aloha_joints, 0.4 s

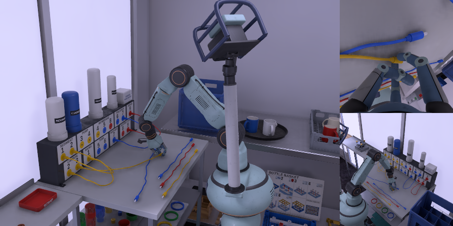R joints 2 32 112 -36 47 142, 396 -120 13, -20 -43 -88, -36 -80 47, 20, tips 0 28 102, 13 3 145, -12 3 145. Torso joints 286. Base. Camera -283 1545 889, 33 -88 -33, -93 -36 2
[0.026, 0.560, 1.949, -0.632, 0.821, 2.479, 0.14, 0.000, 0.028, 0.102, 0.013, 0.003, 0.145, -0.012, 0.003, 0.145, 0.286, 0.000, 0.000, 0.000]

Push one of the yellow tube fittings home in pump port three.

[0.026, 0.562, 1.948, -0.631, 0.819, 2.479, 0.03, 0.000, 0.028, 0.102, -0.007, -0.002, 0.134, 0.008, -0.002, 0.135, 0.286, 0.000, 0.000, 0.000]
